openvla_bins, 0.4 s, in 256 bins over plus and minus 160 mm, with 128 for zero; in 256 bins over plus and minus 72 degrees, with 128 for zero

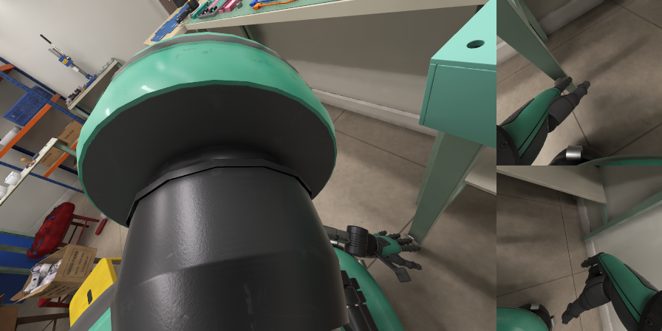R 422 411 160, 20 61 77, 97 1 -25, 68, tips 15 -9 124, 15 104 124, 7 44 74, -10 40 66, -21 39 60. L 434 313 593, 31 82 47, -87 45 -22, 49, tips 69 -88 86, 35 -146 93, 5 -157 98, -23 -148 94, -49 -123 83. Base. Head 80 49. Camera 981, -50 -50 -71

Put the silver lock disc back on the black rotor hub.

135 101 155 143 118 114 123 128 132 128 128 115 128 128 128 128 128 128 128 128 128 128 122 123 121 126 131 127 139 128 128 128 128 128 128 128 129 128 128 128 128 128 128 128 128 128 128 128 128
